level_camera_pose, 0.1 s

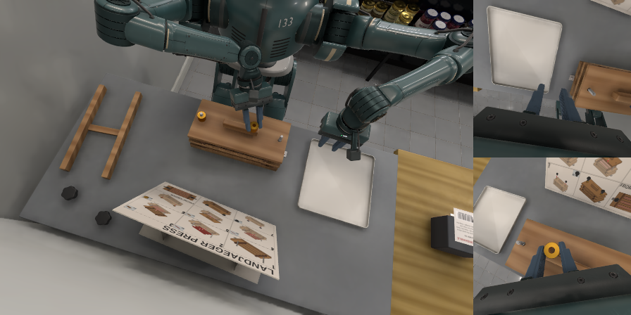R 90 662 360, 16 84 -51, -95 0 -30, 27. L 302 634 288, 0 100 0, -95 0 32, 30. Base. Camera 835, 5 93 36, 100 -6 0
R522665340516584449405500470027 L576659322500600500405500532030 B500500500

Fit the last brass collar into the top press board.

R534664343521583449407501463001 L576658322500600500405500532030
